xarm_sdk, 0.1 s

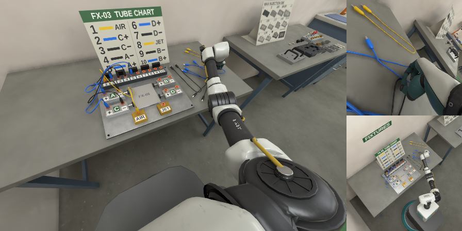R 621 -614 1, 0 0 -100, 56 -83 0, 0, tips 17 40 107, 19 51 108, 7 45 63, -10 43 56, -22 42 51. Base. Head -27 48. Camera 143 -40 486, 46 -30 -84, -44 -89 7
arm.set_servo_cartesian([620.9, -614.1, 0.7, 180.0, 0.1, 33.9])
arm.set_gripper_position(0)
arm.move_thumb(17.2, 40.0, 107.3)
arm.move_index(19.2, 51.1, 108.1)
arm.move_middle(6.6, 44.9, 62.7)
arm.move_ring(-10.2, 43.0, 56.0)
arm.move_little(-22.0, 41.7, 50.9)
base.move(0.0, 0.0, 0.0)
head.move(-26.9, 48.0)

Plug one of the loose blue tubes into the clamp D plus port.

arm.set_servo_cartesian([621.1, -613.6, -1.6, 180.0, 0.1, 33.9])
arm.set_gripper_position(4)
arm.move_thumb(17.7, 41.5, 106.8)
arm.move_index(19.2, 52.1, 107.6)
arm.move_middle(6.6, 44.3, 65.7)
arm.move_ring(-10.2, 42.0, 59.0)
arm.move_little(-22.0, 40.7, 52.9)
base.move(-0.1, 0.0, 0.0)
